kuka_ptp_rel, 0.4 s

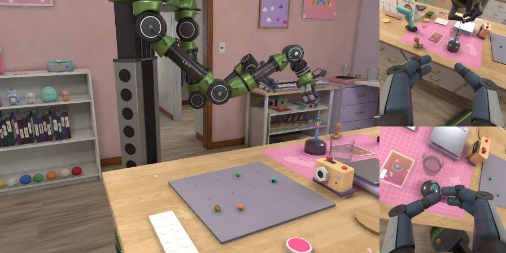R joints -21 40 83 -3 -89 123, 728 -70 197, 31 -50 -81, -46 -82 33, 3, tips 0 -11 129, 12 6 129, -12 13 131. L joints 13 2 130 71 -102 60, 538 137 226, 75 -43 -50, -50 -87 0, 44, tips 0 31 145, 12 -30 146, -12 -30 146. Torso joints 551. Base. Camera 635 -1369 467, -31 91 -28, 95 32 -2

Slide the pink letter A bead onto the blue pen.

R: PTP_REL {A1 0.50, A2 0.87, A3 -1.89, A4 0.28, A5 1.04, A6 -0.38}
R: GRIP(0.0)
L: GRIP(44.2)
